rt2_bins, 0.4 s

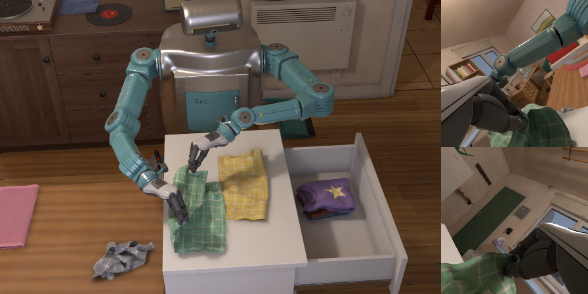R 798 -106 330, 53 41 -74, 58 46 67, 0, tips 15 40 126, 23 50 126, 4 47 126. L 558 -76 309, 31 -43 -85, -49 69 -53, 0, tips 15 -39 126, 21 -50 125, 4 -48 126. Base. Camera 1986 -29 1600, -76 2 -65, 5 100 -2

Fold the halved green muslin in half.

0 129 125 128 128 128 128 255 128 128 128 128 128 128 128 128 128 126 123 127 130 129 124 255 128 128 128 128 128 128 128 128 128 128 128 128
